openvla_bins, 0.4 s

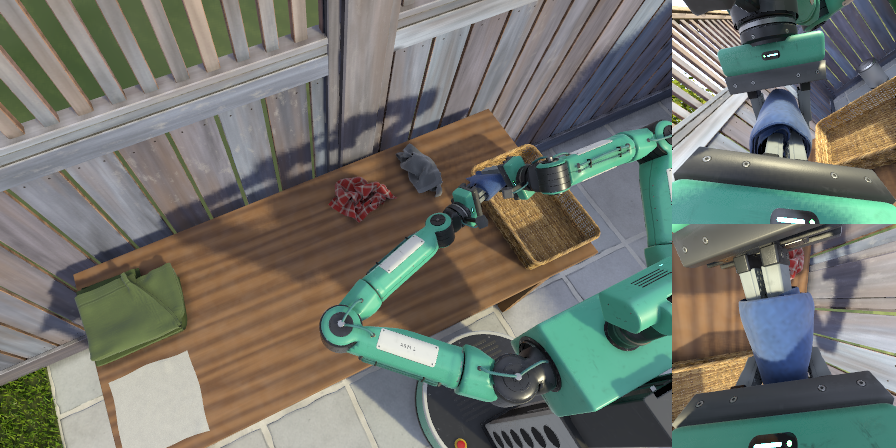R 439 -127 1334, -43 -6 90, -53 -79 -30, 47. L 429 -109 1304, 74 -60 29, 36 72 59, 4. Base. Camera 2326, 1 -43 -90

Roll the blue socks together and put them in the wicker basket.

128 128 128 128 128 128 99 128 128 128 128 128 128 1 128 128 128
